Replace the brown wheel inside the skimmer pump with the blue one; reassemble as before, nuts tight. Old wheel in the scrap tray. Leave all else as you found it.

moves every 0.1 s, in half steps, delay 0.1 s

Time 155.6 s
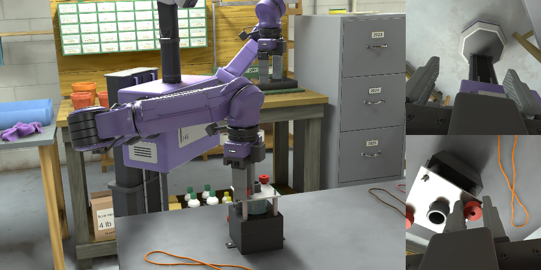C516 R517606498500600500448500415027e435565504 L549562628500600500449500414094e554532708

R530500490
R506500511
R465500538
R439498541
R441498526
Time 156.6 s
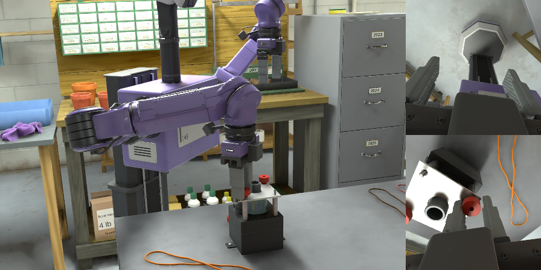C516 R517605497500600500448500414027e435565504 L549562629500600500449500414094e554532708

R468500536e467514502
R439498541
R442496524
R479498493
R531500463
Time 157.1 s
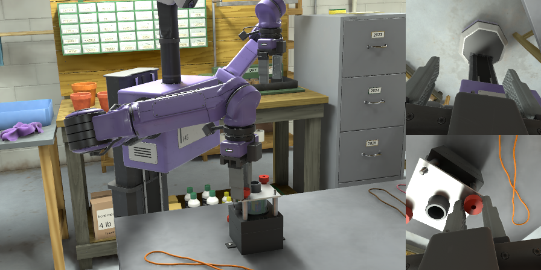C516 R514606500500600500448500415027e432566504 L549562628500600500449500414094e554532708

R559502457
R558502473
R521502504
R469502534
R439498541
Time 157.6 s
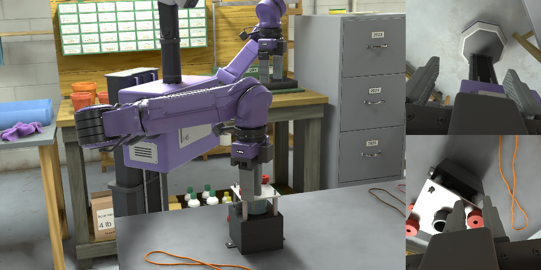C516 R521606496500600501448500415027e438564504 L550563628500600500449500414094e554532708

R441498523
R479498493
R531500463e533496496
R561502459
R561502473
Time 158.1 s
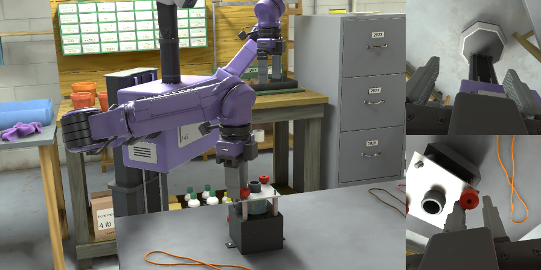C516 R514605499500600500448501414028e432566504 L549562628500600500449500414094e554532708

R523502503
R469502534
R439498541
R439498524
R477498494
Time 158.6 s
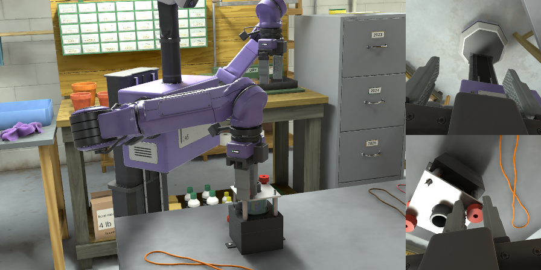C516 R519606498500600500448500415027e434565504 L550563627500600500449500414094e554532708

R531500463
R561502459
R561502473e558488495
R523502503e518498498
R469500534e467512502
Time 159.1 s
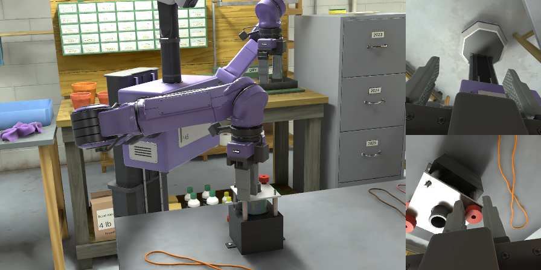C516 R519605496500600500448500414027e437564504 L550562628500600500449500414094e554532708

R439498541e441522503
R439498524
R469498500
R506500477
R527502476
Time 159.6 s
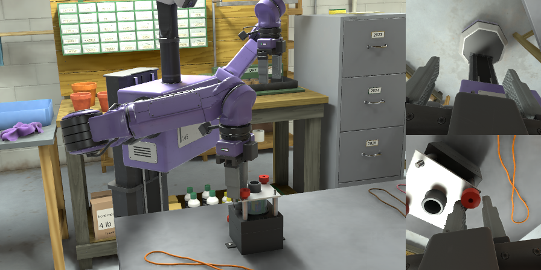C516 R513606500501600500448500415027e431567504 L549562628500600500449500414094e554532708

R530502481
R520502491
hold
R501500501
R501500501
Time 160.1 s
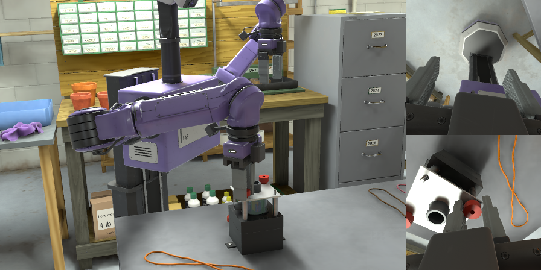C516 R517606498500600500448500415027e435566504 L549562628500600500449500414094e554532708

hold
hold
hold
R514500486
R525500474
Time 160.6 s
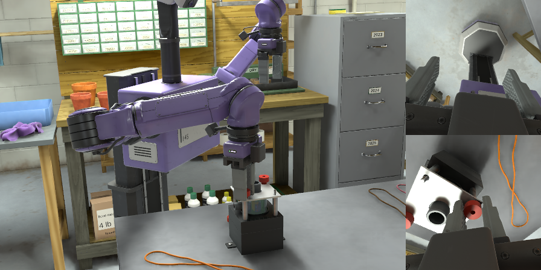C516 R517606498500600500448500415027e435565504 L549562628500600500449500414094e554532708

R532500481
R524500498
R486500526
R448500544
R437498533
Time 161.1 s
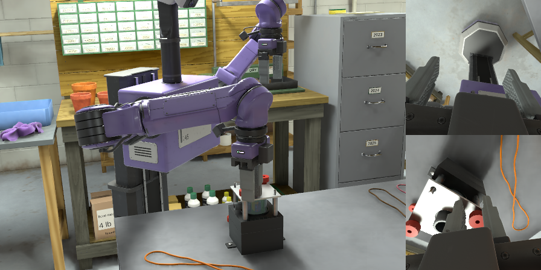C516 R521606496500600500448500415027e438564504 L550562628500600500449500414094e554532708

R452498512
R503498477
R548502457
R563502464e561484495
R545502486
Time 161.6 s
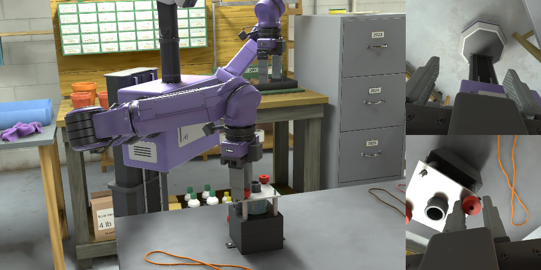C516 R516606498500600500448500414028e433565504 L549562629500600500449500414094e554532708

R494502520
R449500543
R438496534
R452496512
R489498486
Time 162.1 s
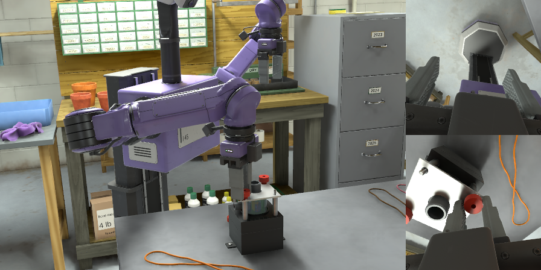C516 R514606500500600500448500415027e433566504 L549562628500600500449500414094e554532708

R521502473
R541504467
R544504467
R535504481
R523502497
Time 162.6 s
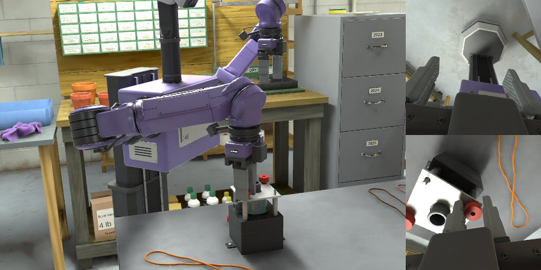C516 R519606497500600501448501414027e435565504 L550562628500600500449500414094e554532708

R501502510
R485500521
R469498526
R463498526
R466498514
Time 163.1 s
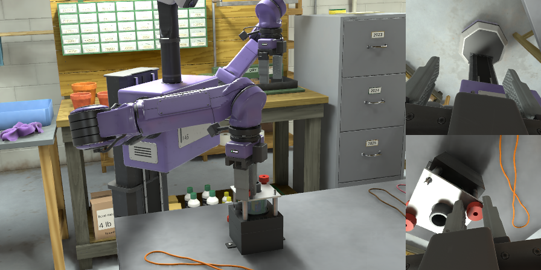C516 R518606498500600500448500415027e435564504 L550562628500600500449500414094e554532708

R475500500
R496500487e499510499
R515500479
R523502483
R520502489
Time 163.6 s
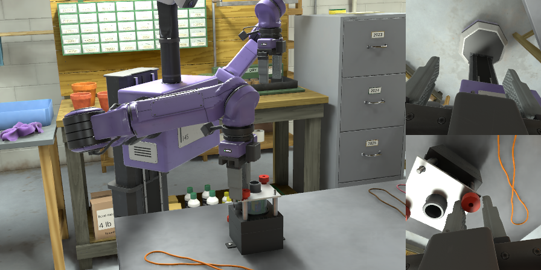C516 R515606499500600500448500414027e432566504 L549562628500600500449500414094e554532708

R511502494
hold
hold
hold
R501500501500500500473
hold
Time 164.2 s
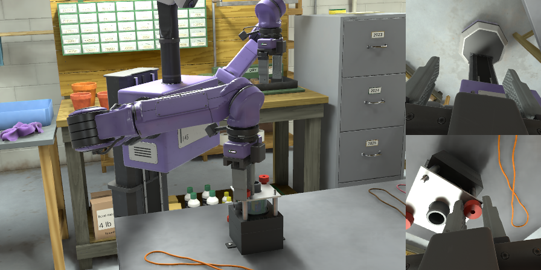C516 R517606498500600500448500415027e435565504 L549562628500600500449500414094e554532708

hold
hold
R499500499500508500500
R499500499500540500500
R499500499500580500500
R499500499500614500500
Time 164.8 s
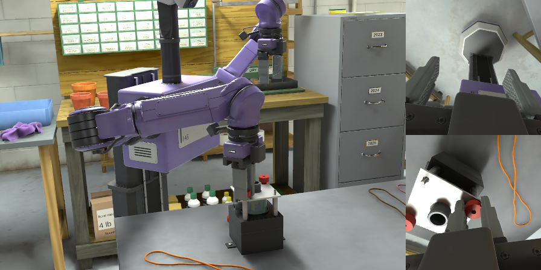C516 R517606498500600500445500417023e435565504 L549562628500600500449500414094e554532708

R499500499500632500500e497488503
R499500499500638500500
R499500499500640500500
R499500499500642500500
R499500499500636500500e499484504
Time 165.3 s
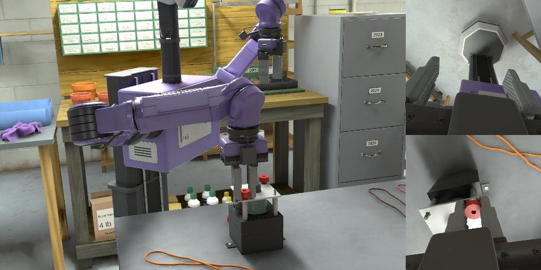C516 R517606498500600500400500490023e434562504 L550562628500600500449500414094e554532708

R499500499500602500500
hold
hold
hold
R500500500500508500500
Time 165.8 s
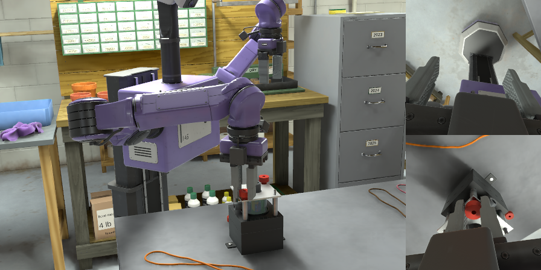C516 R517606498500600500408500540022e434560505 L549562628500600500449500414094e554532708

hold
hold
R500500500500506500512
hold
hold
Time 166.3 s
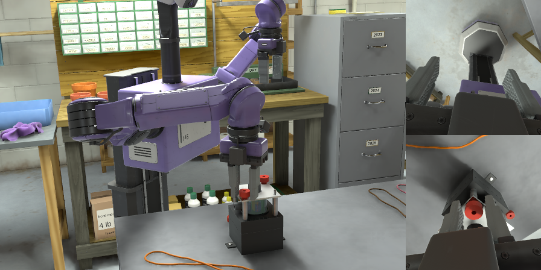C516 R517606498500600500409500542034e434560505 L549562628500600500449500414094e554532708

hold
R500496500500500500500
R499478501500498500500
R499458507500494500500
R495442534500486500500
